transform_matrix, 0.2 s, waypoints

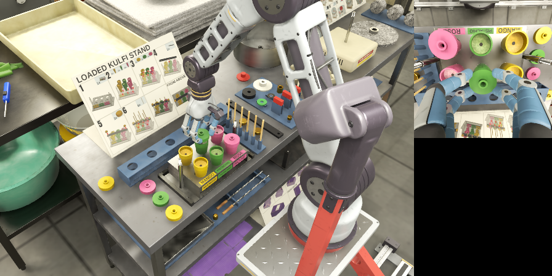R 679 0 143, -3 3 -100, 0 100 3, 33, tips 19 -25 146, 18 24 146, -18 24 146, -18 -25 146. Camera 36 609 992, 51 -50 -70, -70 -72 0
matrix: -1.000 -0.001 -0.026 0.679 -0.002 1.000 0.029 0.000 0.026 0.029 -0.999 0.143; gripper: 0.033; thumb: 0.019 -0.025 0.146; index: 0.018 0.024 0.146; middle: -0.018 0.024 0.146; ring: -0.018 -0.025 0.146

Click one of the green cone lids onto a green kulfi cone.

matrix: -1.000 -0.001 -0.029 0.679 -0.002 0.999 0.036 -0.001 0.029 0.036 -0.999 0.130; gripper: 0.018; thumb: 0.018 -0.012 0.141; index: 0.018 0.005 0.139; middle: -0.018 0.006 0.139; ring: -0.018 -0.005 0.139
